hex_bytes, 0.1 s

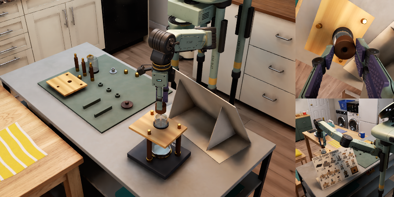R 41 758 1036, 0 100 2, 21 -1 98, 39. Base. Camera 1828, -1 58 81, 100 1 0

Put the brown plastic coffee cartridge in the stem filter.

80A80080A800800800C12800800800
